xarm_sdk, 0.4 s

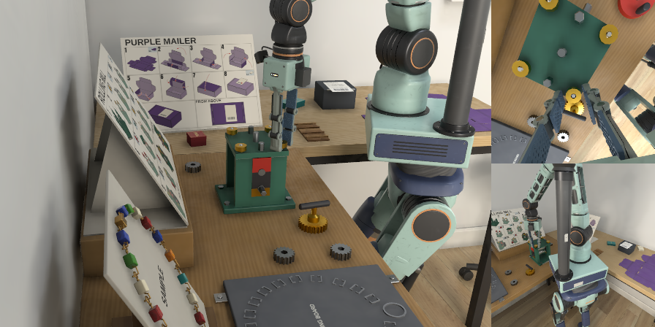R 293 212 174, 1 1 -100, -43 -90 -1, 34. Base. Camera 193 1386 633, 14 -90 -41, -99 -16 3
arm.set_servo_cartesian([292.9, 212.3, 174.5, -179.2, -0.2, -25.5])
arm.set_gripper_position(211)
base.move(0.0, 0.0, 0.0)

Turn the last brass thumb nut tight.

arm.set_servo_cartesian([292.9, 212.2, 175.0, -179.6, -0.4, 25.1])
